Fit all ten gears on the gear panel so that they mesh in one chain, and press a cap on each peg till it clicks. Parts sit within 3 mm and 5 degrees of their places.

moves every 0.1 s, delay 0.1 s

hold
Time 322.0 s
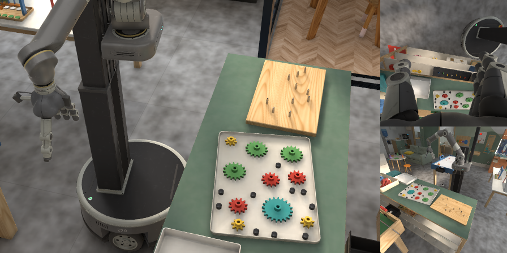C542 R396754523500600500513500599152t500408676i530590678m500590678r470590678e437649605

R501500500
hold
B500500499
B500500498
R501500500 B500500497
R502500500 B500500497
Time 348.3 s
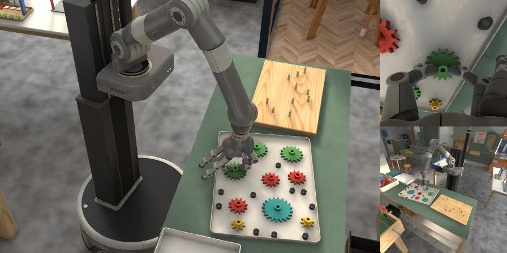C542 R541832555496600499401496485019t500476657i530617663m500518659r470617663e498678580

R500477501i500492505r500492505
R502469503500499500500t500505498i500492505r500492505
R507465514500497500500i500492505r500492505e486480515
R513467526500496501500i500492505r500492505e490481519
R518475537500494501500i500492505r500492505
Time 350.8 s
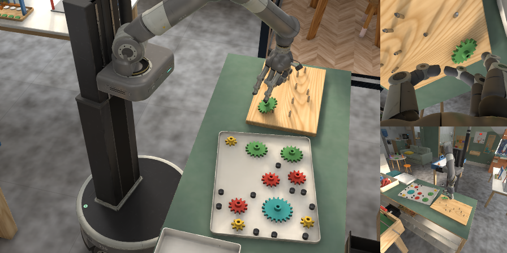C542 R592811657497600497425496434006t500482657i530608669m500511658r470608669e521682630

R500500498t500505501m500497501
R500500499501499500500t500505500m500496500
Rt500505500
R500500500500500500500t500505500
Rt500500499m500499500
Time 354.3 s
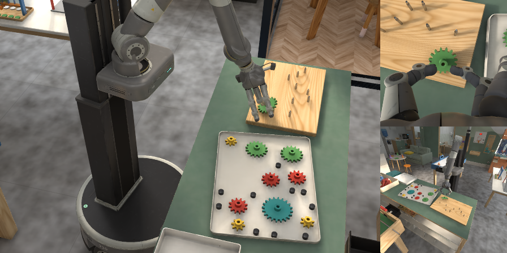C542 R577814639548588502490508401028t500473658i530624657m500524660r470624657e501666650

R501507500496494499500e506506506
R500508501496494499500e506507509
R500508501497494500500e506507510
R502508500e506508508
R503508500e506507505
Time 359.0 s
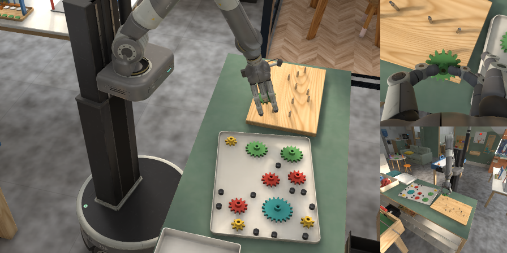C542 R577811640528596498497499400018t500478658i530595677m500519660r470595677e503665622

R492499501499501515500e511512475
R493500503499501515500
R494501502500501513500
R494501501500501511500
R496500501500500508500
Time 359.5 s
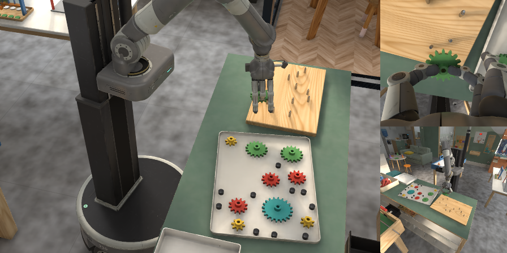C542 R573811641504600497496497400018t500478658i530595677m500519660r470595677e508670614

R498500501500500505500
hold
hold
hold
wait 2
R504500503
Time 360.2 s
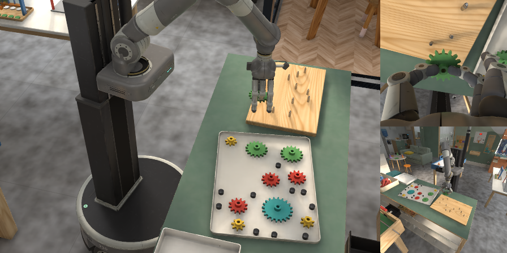C542 R572811641500600497496497400018t500478658i530595677m500519660r470595677e510672614

R509501507
R513507510499501500500
R514513511
R515514512500501500500
R515511512
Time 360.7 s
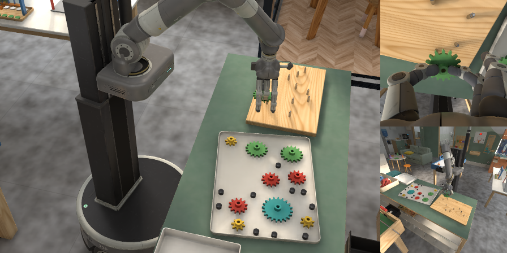C542 R579816647499600496495496400018t500478658i530595677m500519660r470595677e516678617

R512509510
R509507507
R505504504
hold
R500500500
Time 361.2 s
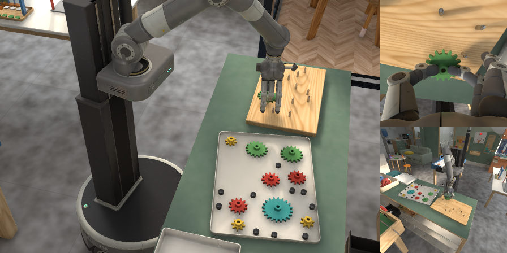C542 R583819650500600496494496400018t500478658i530595677m500519660r470595677e520682619

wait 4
Ri500506497r500506497
hold
hold
Ri500506497r500506497
Ri500506497r500506497
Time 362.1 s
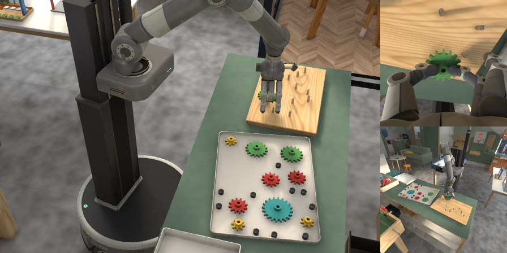C542 R583819650500600496495496400018t500478658i530600674m500519660r470600674e520682619

hold
Ri500505497r500505497
Ri500505497r500505497
hold
hold
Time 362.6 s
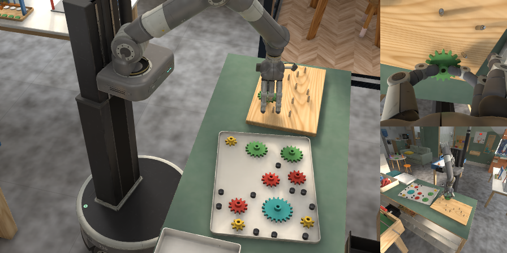C542 R583819650500600496495496400018t500478658i530608670m500519660r470608670e520682619

R500501500
R500503500
R500505500
R500505500
R500505500
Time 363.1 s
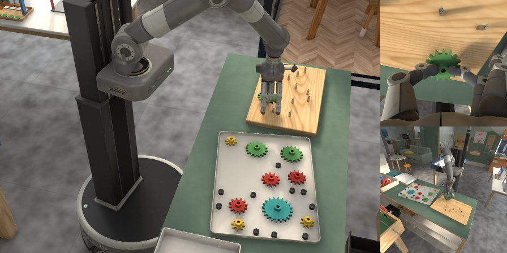C542 R583821650500600496495496400018t500478658i530609669m500519660r470609669e521683620

R499505500
R499506499500501500500
R500506499
R500505500
R500505500
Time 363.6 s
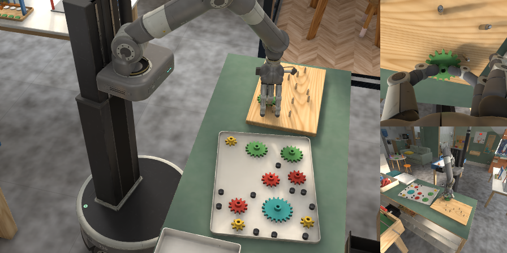C542 R583824650500600496494496400018t500478658i530609669m500519660r470609669e522684620

R500505500
R500505500
R499505500e502504497
R499505500
R500505500
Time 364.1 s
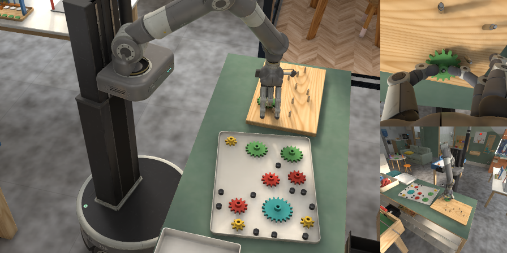C542 R583827650500600496494496400018t500478658i530609669m500519660r470609669e524687619

R500506500
R500504500
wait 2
R500500500t500502499i500503498m500496498r500503498
R500499499t500499500i500501500m500499500r500501500
Rt500498500i500499500m500501500r500499500
R500499500t500497500i500498501m500503500r500498501
Rt500497500m500504500
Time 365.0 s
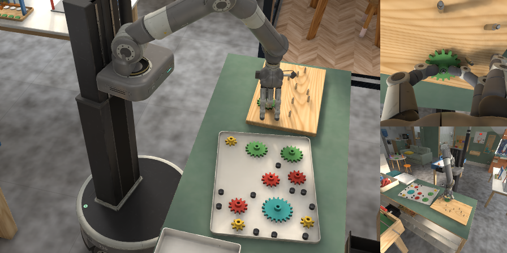C542 R583828650500600496494496400020t500477657i530609669m500520660r470609669e524687620

hold
Ri500504498r500504498
R499499500i500509493m500501500r500509493
R499494500i500511492m500501500r500511492
R500487499i500506495r500506495
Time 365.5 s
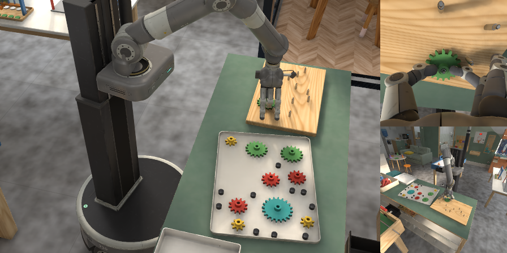C542 R583828650500600496494496400026t500474657i530615665m500524660r470615665e524686620

R500479499t500499501i500506495r500506495
R497473496i500505495r500505495
R488473485500502500500i500505495r500505495
R479477472500505500500i500504496r500504496
R473484464500506500500e475478481
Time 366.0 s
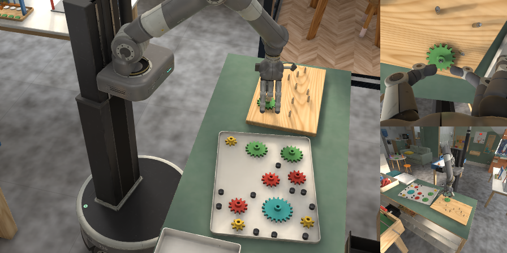C542 R580816645500600496492496400028t500473658i530622659m500524660r470622659e514676616

R470491461500506501500
R470496460500506501500
R469498460500507501500
R469499460500507501500
R469500459500507501500
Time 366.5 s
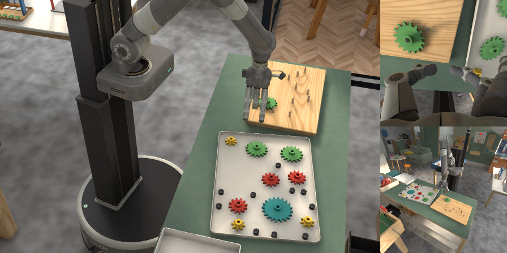C542 R563812624500600496479496402028t500473658i530624657m500524660r470624657e501666608

R469502459500507501500e480491484
R470505460500506500500e482494483
R472509463500506500500e487497485
R474512466500506501500e492500487
R479516473499505501500e499504489
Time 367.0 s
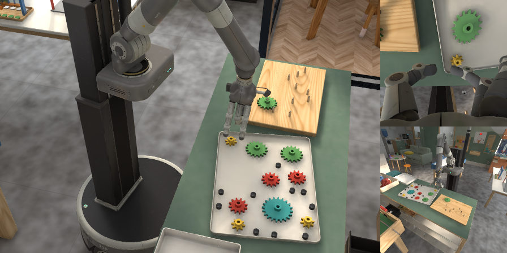C542 R547815602499600497467497406028t500473658i530624657m500524660r470624657e492663599

R485519481499503500500
R492518489
R496514495500501500500
R498508498
R499504499
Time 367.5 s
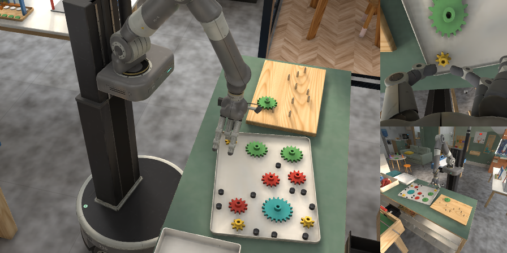C542 R541823595499600497463497407028t500473658i530624657m500524660r470624657e495667595

hold
hold
hold
hold
R500505501
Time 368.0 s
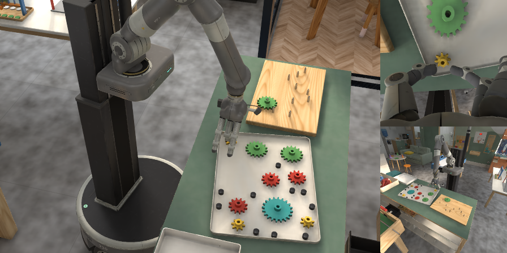C542 R541824595499600497463496407028t500473658i530624657m500524660r470624657e496667596

R500511501
R501515500
R500515500
R500512500
R500508500
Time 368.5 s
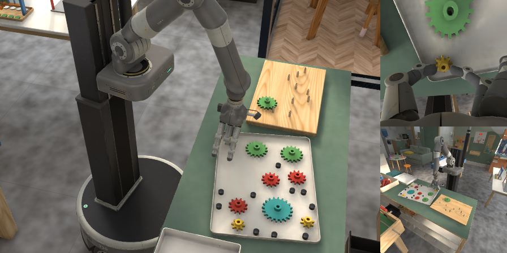C542 R541831595498600497463496407028t500473658i530624657m500524660r470624657e501672595

R501504500
hold
hold
R499500500t500505500m500496500
R499501500m500495500
R500501500t500505500
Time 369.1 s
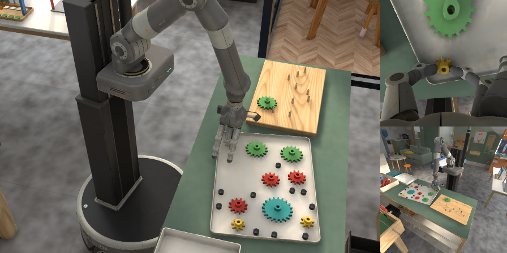C542 R541832595499600497463496407023t500476658i530624657m500522660r470624657e502672596

R500501500t500504500m500495500
R500501500t500499499i500500501m500498499r500500501
Rt500501498i500497503m500495497r500497503
Rt500502497i500493506m500493496r500493506
Ri500493506r500493506
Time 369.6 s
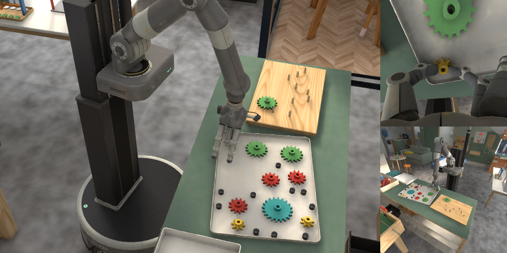C542 R541833595499600497463496407019t500477657i530622659m500519659r470622659e503673596

R500499500t500504499i500492506m500493498r500492506
R500494500i500492506r500492506
R500487500i500492506r500492506
R500477500t500505498i500492505m500493497r500492505
R503469503i500492505r500492505
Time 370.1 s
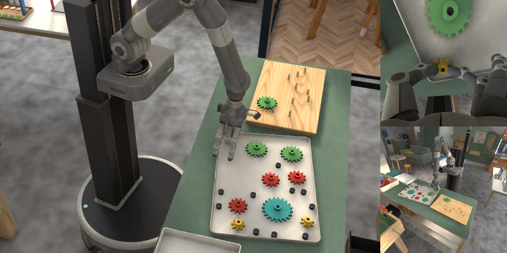C542 R541827595499600496463496407018t500477658i530610668m500519660r470610668e498669596

R513467511i500492505r500492505
R524469521t500505498i500492505r500492505e491490509
R533478528i500492504r500492504e503498510
R537487532e515505511
R540493535e521510512
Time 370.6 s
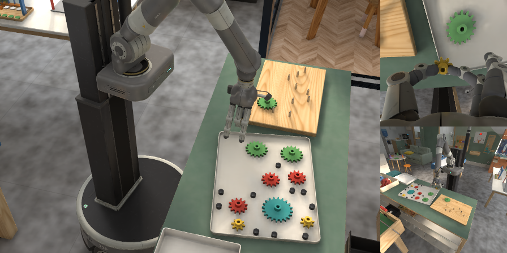C542 R554813607499600496463496407018t500478657i530598675m500519660r470598675e496665602

R540497536500499500500i500496501r500496501e524513512
R540500535
R540501534
R538503533
R535505531
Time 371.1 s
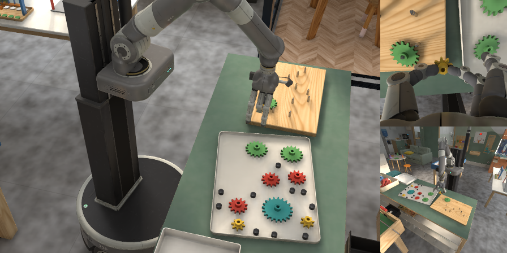C542 R576813626498600496464496407018t500478657i530594676m500519660r470594676e510674610

R530507526
R524509520
R515510513e513514504
R507510507
R503507502
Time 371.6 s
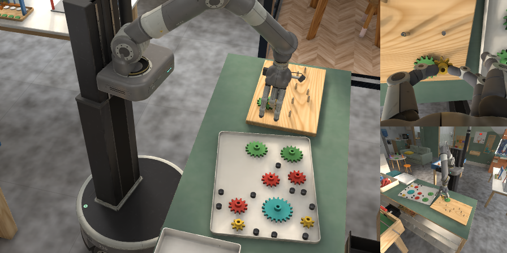C542 R588818635498600496464496407018t500478657i530594676m500519660r470594676e520682614

hold
R500500500
hold
hold
hold
R500502499500503500500
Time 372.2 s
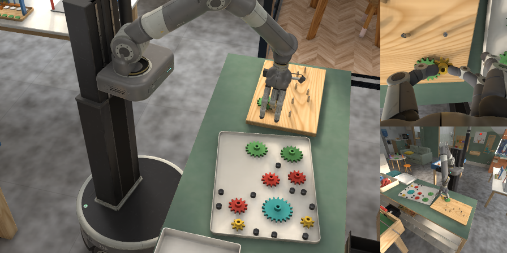C542 R588819636499600496464496407018t500478657i530594676m500519660r470594676e520683614

R499504498500506500500
R499506499500505500500
R500506500
R500505500
R500505500
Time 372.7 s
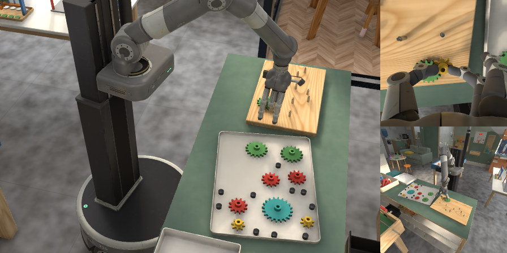C542 R588821635498600496458496409018t500478657i530594676m500519660r470594676e521684615

R499505500
R500505500
R500505500
R500506500
R500506500
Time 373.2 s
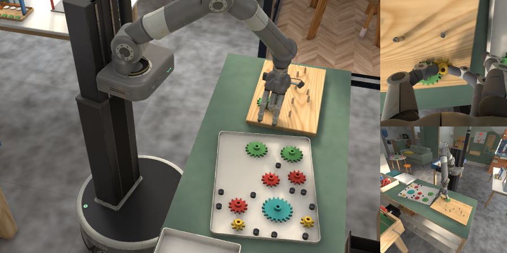C542 R588824635498600496458496409018t500478657i530594676m500519660r470594676e522686615

R500505500
R500505499
R500506499
R500506500
R500505500
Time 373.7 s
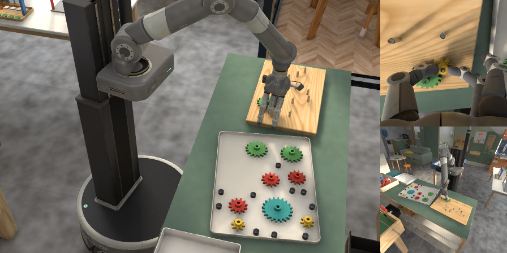C542 R588827635498600496458496409018t500478657i530594676m500519660r470594676e524688615

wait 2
R500500500t500504499m500494498
R500499500t500501499m500498499
Rt500499500m500501500
R500499500t500498500m500502500
Rt500497500m500503500
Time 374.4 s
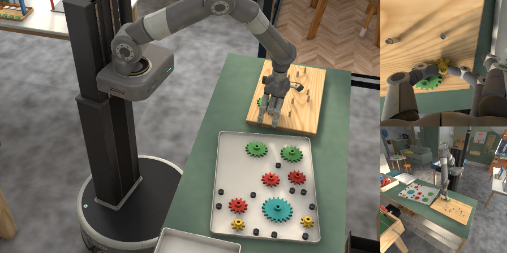C542 R588828635498600496458496409020t500477658i530594676m500520660r470594676e524688615

Rt500497500
Ri500504498m500503500r500504498
R500499500i500516492r500516492
R500494500i500520489r500520489
R500486499i500517490r500517490
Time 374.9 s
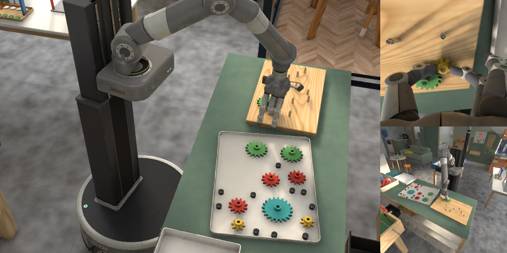C542 R588827635498600496458496409027t500474657i530607670m500524660r470607670e523687615

R499476497i500516489r500516489
R498471491i500511492r500511492e486484492
R498473475500501500500i500508493r500508493e484486484
R496480459500503501500e484488479
R495487450500503501500i500502498r500502498
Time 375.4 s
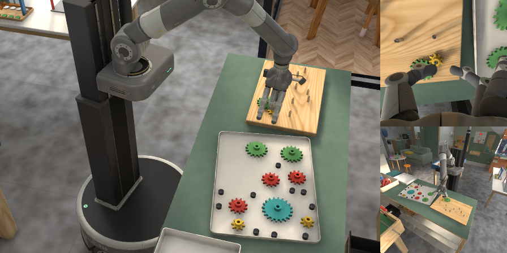C542 R587814625499600496456496410027t500473658i530623658m500524660r470623658e516679609

R495493447500503500500
R495497446500503500500i500501499r500501499
R495498445500503500500
R495499445500504500500
R495500446500504501500e492506474
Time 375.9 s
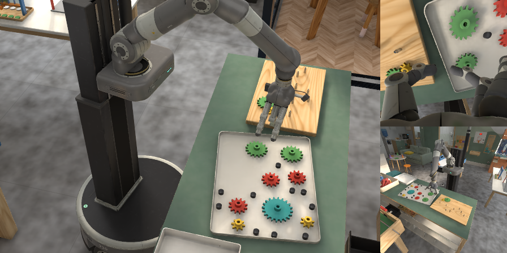C542 R584811595499600496451496413027t500473658i530624657m500524660r470624657e510678597

R495500446500503501500
R495500445500503500500
R494500446500503500500
R494500447500504500500
R495501446500504500500
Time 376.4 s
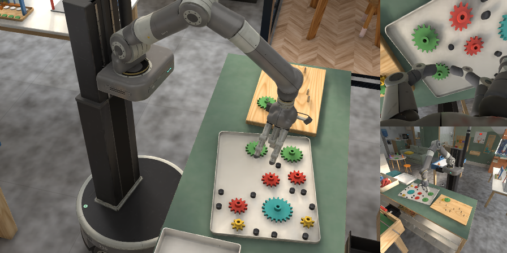C542 R580811565497600497446496416027t500473658i530624657m500524660r470624657e506682584

R495501445499503500500e493513477
R495500445499503500500
R495500446500503499500
R495501447500503499500
R494503447500503500500
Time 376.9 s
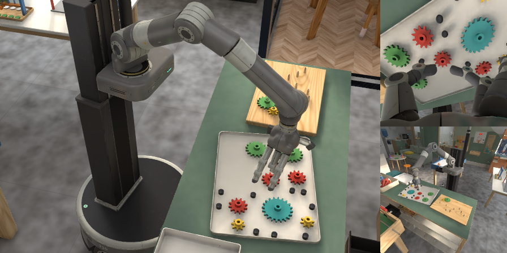C542 R578812535498600497441497419027t500473658i530624657m500524660r470624657e503691572

R495508448499503500500
R495512451499503500500
R496517461500503500500e501528482
R498519471e501526486
R499519483499501499500e502519491
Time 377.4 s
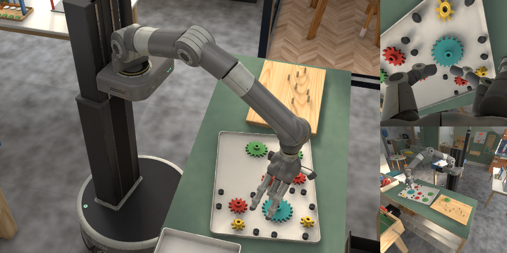C542 R575819512497600498437497422027t500473658i530624657m500524660r470624657e504706563

R500516493e501512495
R500510498
hold
R500501500
hold
hold
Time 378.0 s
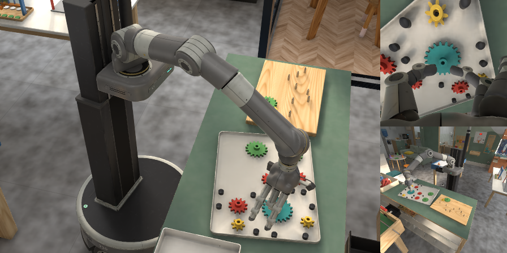C542 R575824510498600497437496423027t500473658i530624657m500524660r470624657e504709561

hold
R500505500
R500510500
R500515500
R500515500
R500513501
